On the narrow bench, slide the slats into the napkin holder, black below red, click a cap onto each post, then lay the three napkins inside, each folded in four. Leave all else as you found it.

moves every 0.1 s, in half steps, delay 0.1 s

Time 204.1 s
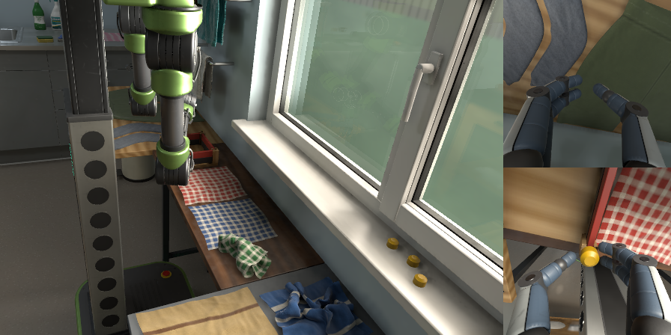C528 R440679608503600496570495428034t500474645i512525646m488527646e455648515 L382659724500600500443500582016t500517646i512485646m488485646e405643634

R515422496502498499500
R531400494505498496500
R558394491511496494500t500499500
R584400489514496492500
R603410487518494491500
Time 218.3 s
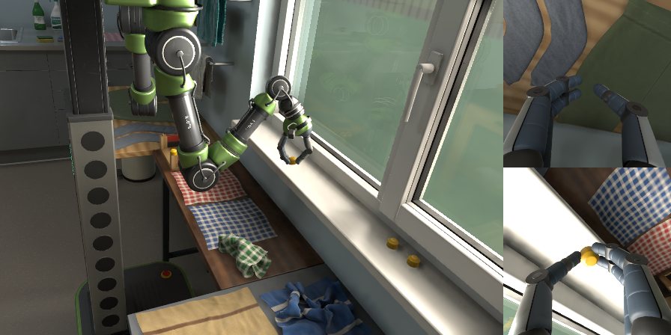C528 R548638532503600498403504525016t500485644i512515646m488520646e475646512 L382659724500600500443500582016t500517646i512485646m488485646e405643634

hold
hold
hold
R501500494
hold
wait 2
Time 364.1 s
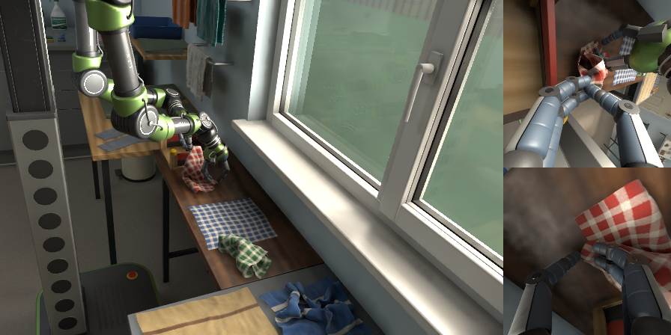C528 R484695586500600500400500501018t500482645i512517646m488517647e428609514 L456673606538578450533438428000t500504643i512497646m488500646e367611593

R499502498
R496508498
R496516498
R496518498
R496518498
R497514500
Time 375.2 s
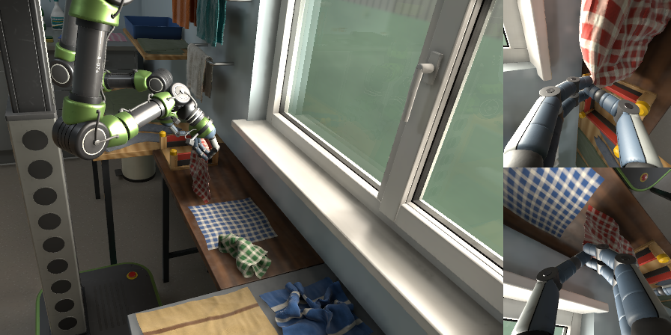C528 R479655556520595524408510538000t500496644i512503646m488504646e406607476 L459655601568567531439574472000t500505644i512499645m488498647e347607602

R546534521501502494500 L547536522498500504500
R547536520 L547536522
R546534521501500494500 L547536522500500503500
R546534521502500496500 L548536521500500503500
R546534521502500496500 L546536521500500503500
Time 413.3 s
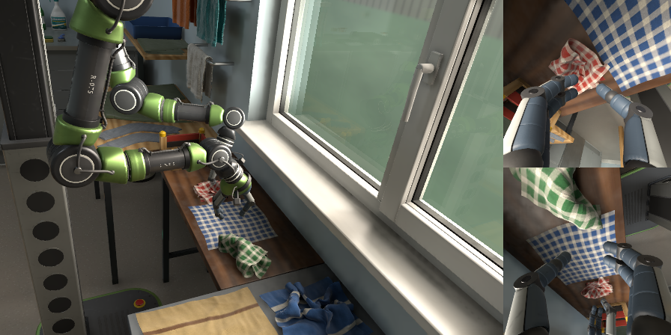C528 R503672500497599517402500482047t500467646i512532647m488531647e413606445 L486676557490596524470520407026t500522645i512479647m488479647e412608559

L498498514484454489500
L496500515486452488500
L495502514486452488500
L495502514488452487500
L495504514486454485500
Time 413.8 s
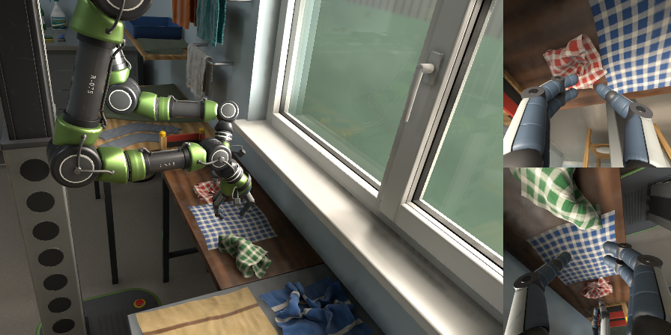C528 R503672500497599517402500482047t500467646i512532647m488531647e413606445 L486676559490599511503511401026t500522645i512479647m488479647e406610561

L495504514489456486500
L494504512490460487500
L496502511493466488500
L498500507496474491500
L498500504
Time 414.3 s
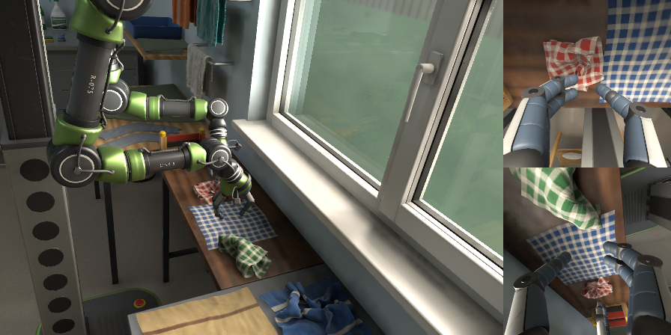C528 R503672500497599517402500482047t500467646i512532647m488531647e413606445 L485677561497600501532502405026t500522645i512479647m488479647e397611560

L498500501498492497500
hold
hold
hold
L498506504
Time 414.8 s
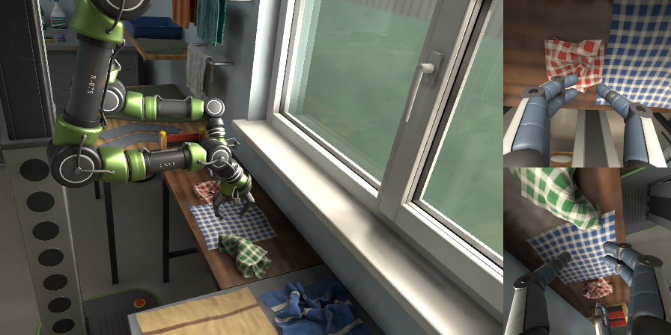C528 R503672500497599517402500482047t500467646i512532647m488531647e413606445 L486678562500600500539500408026t500522645i512479647m488479647e395611560

L499516508
L501528514502498499500
L502538519502496499500
L503544520
L503550520500496500500
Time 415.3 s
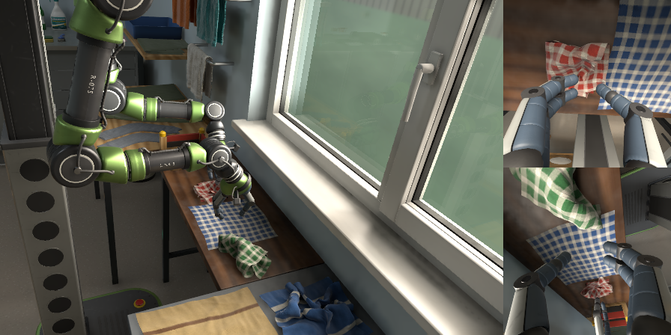C528 R503672500497599517402500482047t500467646i512532647m488531647e413606445 L486682564500600500540500408026t500522645i512479647m488479647e396611560

L502552519
L502552516
L500550513502498499500
L500544510
L498538507
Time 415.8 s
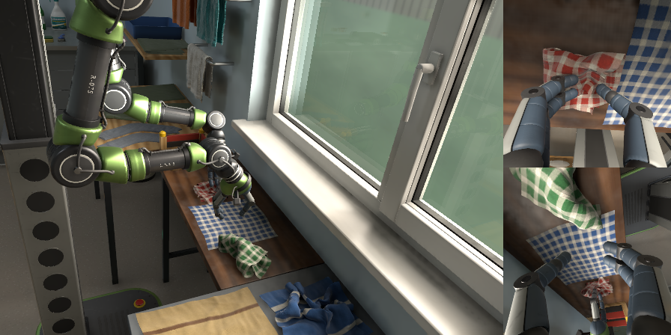C528 R503672500497599517402500482047t500467646i512532647m488531647e413606445 L487692568500600500541500409026t500522645i512479647m488479647e400610561

L499528506
L500518503
L500508500500500500500
hold
hold
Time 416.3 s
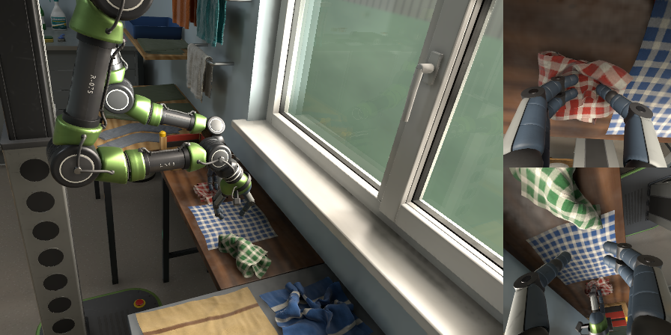C528 R503672500497599517402500482047t500467646i512532647m488531647e413606445 L487697568500600500542500409026t500522645i512479647m488479647e402610562

hold
L497504500
L498506501
L498506501
Lt500501501
hold
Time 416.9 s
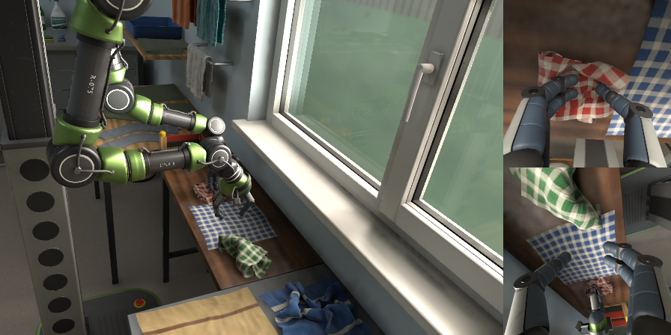C528 R503672500497599517402500482047t500467646i512532647m488531647e413606445 L487697568501600500541500409025t500522645i512479647m488479646e402610562

hold
L497506500t500496500i500505500m500505500
Lt500495500
Li500505500
Lt500496500i500505500m500505500
Lt500496500i500505500m500505500
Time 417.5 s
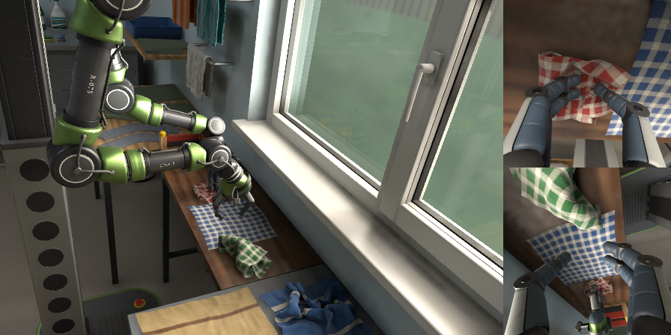C528 R503672500497599517402500482047t500467646i512532647m488531647e413606445 L487697568501600500541500409018t500518645i512483647m488483647e402610562

Lt500498500i500505500m500505500
Lt500501500i500505500m500506500
Li500505500
Li500505500m500501499
Li500505500
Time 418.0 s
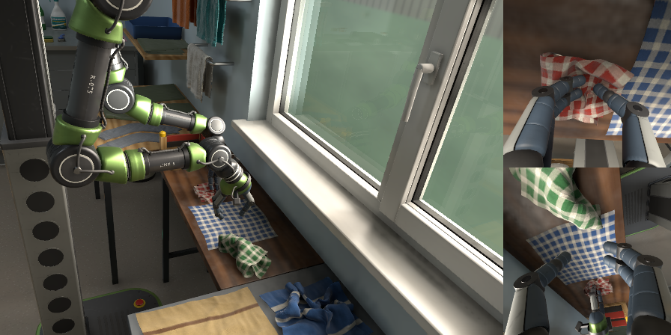C528 R503672500497599517402500482047t500467646i512532647m488531647e413606445 L487697569501600500541500409013t500518645i512490647m488486647e402610562

Li500506499
Li500506499
Li500506499
Li500505500
Lt500496499i500503498m500503499
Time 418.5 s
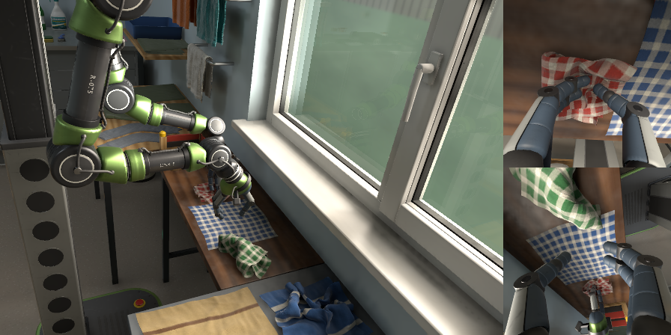C528 R503672500497599517402500482047t500467646i512532647m488531647e413606445 L487697568501600500541500409010t500518645i512496647m488485646e402610562

Lt500484493i500512493m500513495
L496508498t500474486i500520488m500521490
L497506500t500474485i500520488m500522490
hold
L497504500m500515492
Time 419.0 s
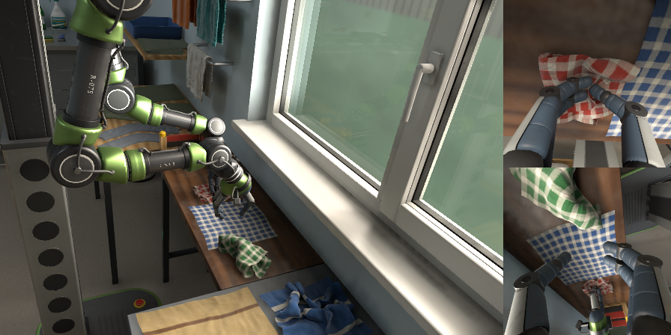C528 R503672500497599517402500482047t500467646i512532647m488531647e413607445 L487698568501600500541500409000t500511642i512499645m488495643e402610562

L497506500t500478488
hold
Lm500514493
hold
hold
hold
L497508500
hold
L497506500
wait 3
L497502500
L496496501
L496486501
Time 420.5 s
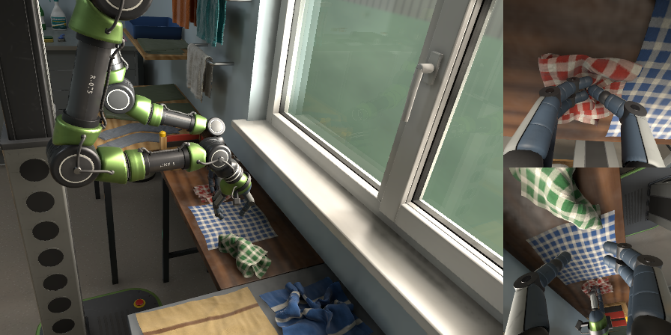C528 R503672500497599517402500482047t500467646i512532647m488531647e413606445 L487698568501600500541500409000t500510641i512499644m488496643e402610562

L496478501
L497470500i500521488
L497468500
L497468500
L497472500500498503500
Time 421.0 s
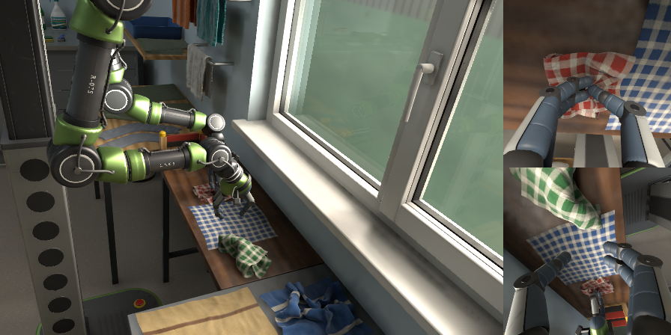C528 R503672500497599517402500482047t500467646i512532647m488531647e413606445 L487694568501600500541500409000t500509641i512499645m488496643e401610562

L497476500
L497482500
hold
hold
hold
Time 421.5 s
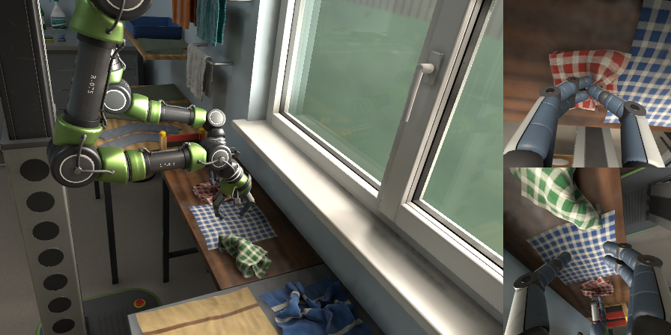C528 R503672500497599517402500482047t500467646i512532647m488531647e413606445 L486690568499600500542500409000t500509641i512499645m488496643e400610562

hold
L498500494500502500500
L496504488
L494508482500506497500
L490514477500506497500
L490520477500506497500
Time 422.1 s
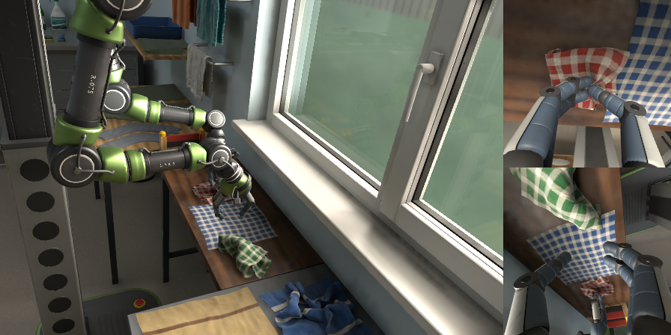C528 R503672500497599517402500482047t500467646i512532647m488531647e413606445 L486691567500600500541500409000t500509641i512499645m488496643e399610561

L490524477500506500500
L494526482500506500500
L495526486
L496522491
L496518495
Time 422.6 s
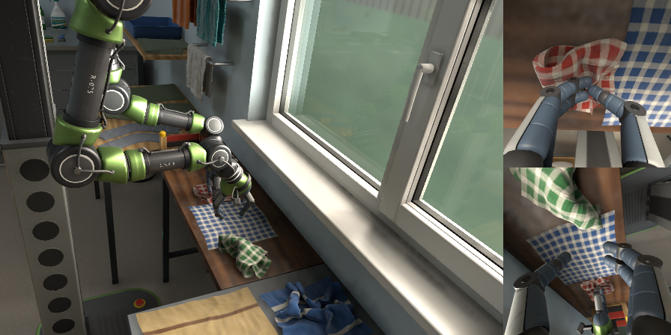C528 R503672500497599517402500482047t500467646i512532647m488531647e413606445 L485695563500600500537500407000t500509641i512499645m488496643e399610561

hold
hold
hold
L499500498
hold
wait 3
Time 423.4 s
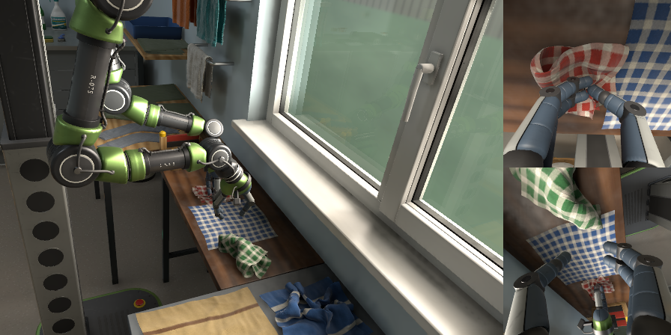C528 R503672500497599517402500482047t500467646i512532647m488531647e413606445 L485697563500600500537500407000t500509641i512499645m488496643e400610561

Lt500482490i500517490m500511494
L496498498500502500500t500495498i500501497m500499500
Lt500512503i500482501m500484503
Lt500518505i500481502m500479504
Lt500520504i500475502m500479503
Lt500511502i500485501m500489501
Lt500504500i500492500
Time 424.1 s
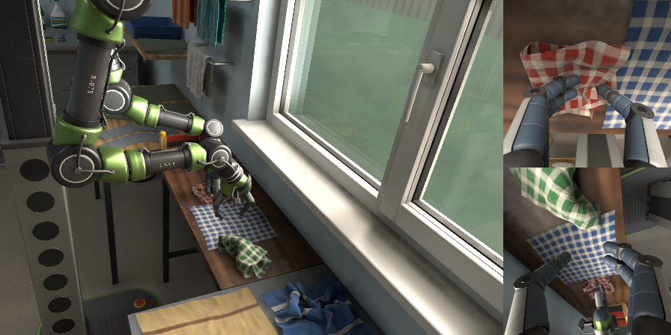C528 R503672500497599517402500482047t500467646i512532647m488531647e413606445 L484697562500600500536500407032t500526645i512478646m488476646e399610561

Li500498500
Lt500499500
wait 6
L497492500
L496482501500498500500
L493470500
L491460502
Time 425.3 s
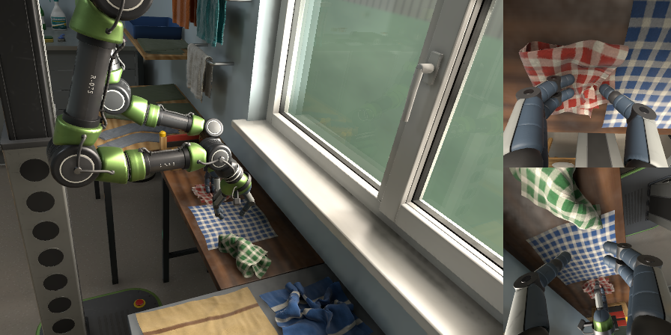C528 R503672500497599517402500482047t500467646i512532647m488531647e413606445 L484696562500600500536500407036t500527645i512474646m488474646e399610561

L490454503500498500500
L490450503500498500500
L490452503
L491456502500498500500
L493464500
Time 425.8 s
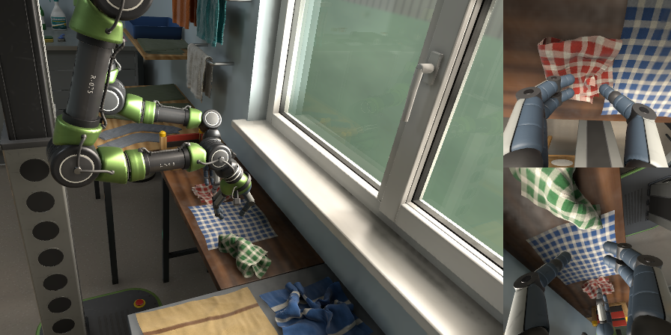C528 R503672500497599517402500482047t500467646i512532647m488531647e413606445 L483688563500600500538500407036t500527645i512474646m488474646e395611560

L493472500500498500500
L496482501
hold
hold
hold
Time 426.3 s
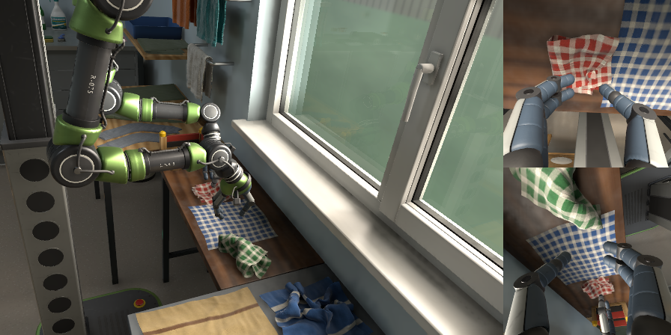C528 R503672500497599517402500482047t500467646i512532647m488531647e413606445 L482683563500600500539500408036t500527645i512474646m488474646e393611559

L500500500499492498500t500501500i500499500m500499500
L500504500499484498500
L498508501500474500500
L497510502500464500500
L497512502500458500500
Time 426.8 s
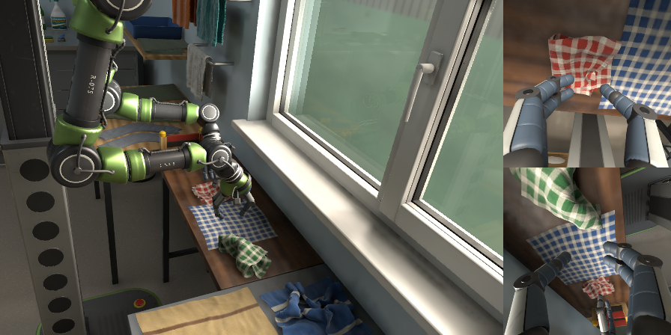C528 R503672500497599517402500482047t500467646i512532647m488531647e413606445 L482684563500600500547500412038t500528645i512473646m488473646e392611559

L498514504500454500500
L500514503500454500500
L500514503500454500500
L500514503499454498500
L500516503499454498500
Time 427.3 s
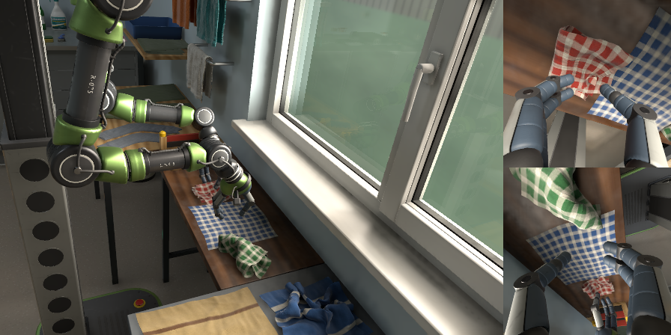C528 R503672500497599517402500482047t500467646i512532647m488531647e413606445 L482686564500600500571500430038t500528645i512473646m488473646e388611558

L501522504502454499500
L500530503502456499500
L498538504502462499500
L498542504500470500500
L500538503500480500500
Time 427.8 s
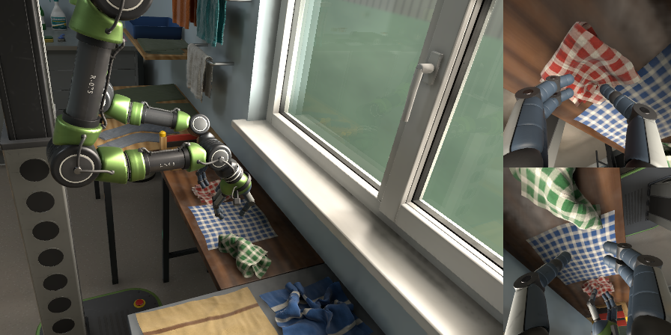C528 R503672500497599517402500482047t500467646i512532647m488531647e413606445 L482692565500600500589500454038t500528645i512473646m488473646e386611558

L498530501500488500500
hold
hold
L500502500
hold
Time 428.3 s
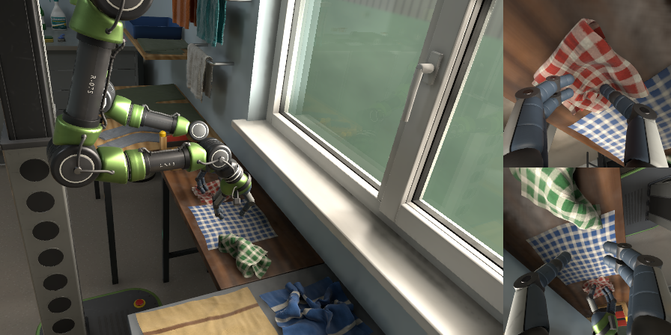C528 R503672500497599517402500482047t500467646i512532647m488531647e413606445 L482697565500600500592500460038t500528645i512473646m488473646e387611558

hold
hold
L497504500
L497510500
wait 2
L497506500t500501500
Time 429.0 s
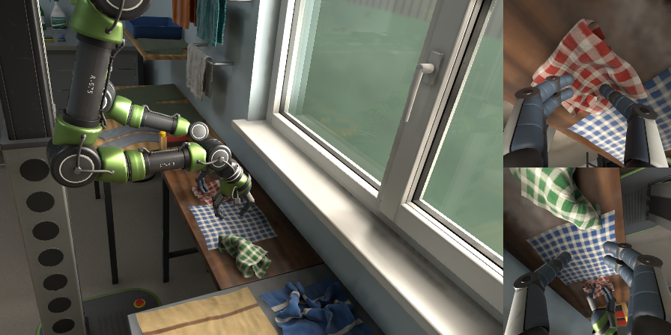C528 R503672500497599517402500482047t500467646i512532647m488531647e413606445 L483697565500600500592500460038t500527645i512473646m488473646e387611558

hold
Lm500500501
Lt500501501
Li500501501
hold
hold
L497508500m500501501
hold
Lt500502501
hold
L499510498t500502500
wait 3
Lt500497500i500505499m500505500
Lt500490501i500506500m500506500
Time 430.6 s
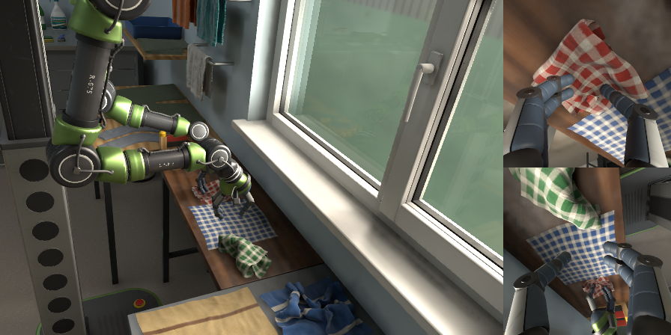C528 R502672500497599517402500482047t500467646i512532647m488531647e413606445 L482697565500600500592500460038t500528645i512473647m488473647e387611558

L497508500t500490500
Lt500495500i500505500m500505500
Lt500501500i500506500m500505500
L496510501t500499500i500502500m500502500
Lt500488496i500508497m500508498
L497510500t500477491i500516494m500515495
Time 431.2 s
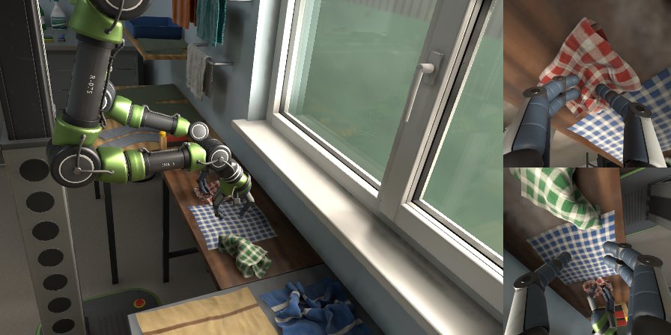C528 R503672500497599517402500482047t500467646i512532647m488531647e413606445 L483697565501600500592499460024t500521645i512480647m488480646e387611558

Lt500475488i500519492m500518493
Lt500485493i500513496m500512496
L499504498t500496500i500505499m500505499
Lt500501503i500501501m500501501
Lt500503503i500499501m500500501
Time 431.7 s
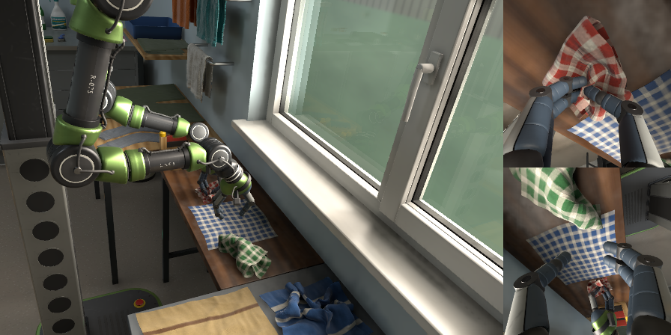C528 R503672500497599517402500482047t500467646i512532647m488531647e413607445 L483698565500600500592500460000t500504640i512491643m488490643e387611558

Lt500504503i500499501m500499501
Lt500504503i500498502m500498502
Lt500504503i500497502
Lt500504502m500497502
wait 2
Lt500497499i500502500m500502500
Lt500487494i500509497m500510497
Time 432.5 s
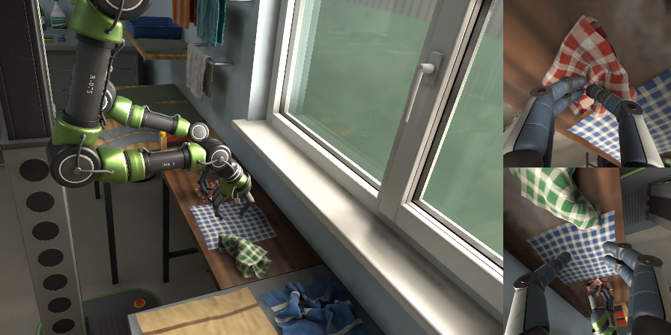C528 R503672500497599517402500482047t500467646i512532647m488531647e413606445 L483698565500600500592500460001t500508643i512491645m488489644e387611558

L497508500t500478487i500517492m500518493
L497508500t500477485i500519490m500519491
hold
hold
L497508500i500518491
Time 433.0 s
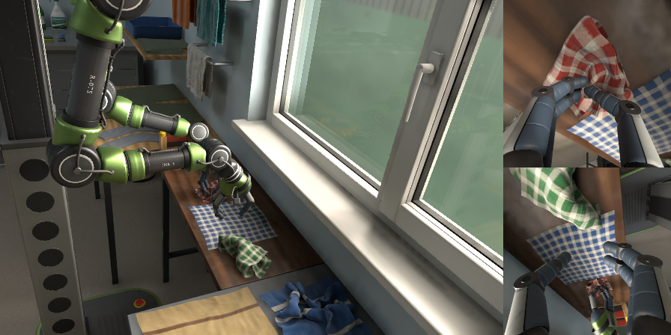C528 R503672500497599517402500482047t500467646i512532647m488531647e413606445 L483698565500600500592499460000t500504641i512493644m488492644e388611558

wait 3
L496502501
L496496501
L496486501
L497474502500498500500t500479487
L497464502
L497462502
L497462502
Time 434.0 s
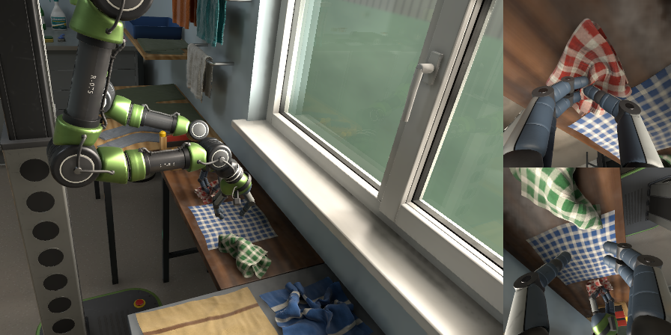C528 R503672500497599517402500482047t500467646i512532647m488531647e413607445 L483695566500600500592500461000t500503641i512493644m488493644e386611558

L498466501
L498472501501500502500
L498478501
hold
L499492498
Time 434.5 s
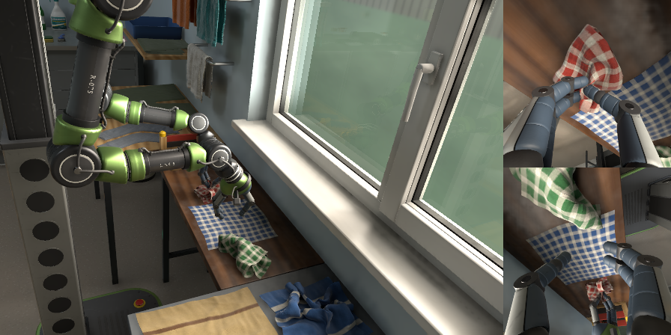C528 R503672500497599517402500482047t500467646i512532647m488531647e413606445 L482689566500600500592500461000t500503641i512493644m488493644e384611558

hold
L499498498
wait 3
L499504498
L499510498
L500518497
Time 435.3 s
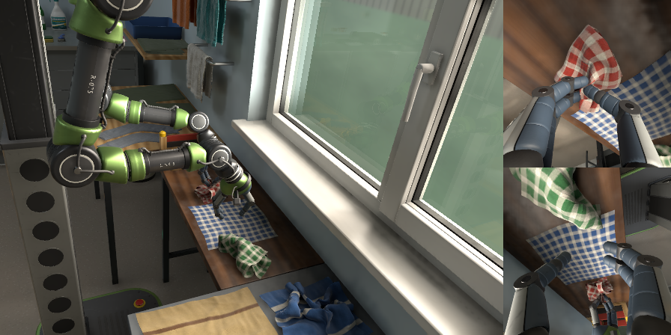C528 R503672500497599517402500482047t500467646i512532647m488531647e413606445 L482688566500600500592500461000t500503641i512493644m488493644e384611558

L500524497499498498500
L502528496
L502530496
L502530496500498500500
L501528494502496499500
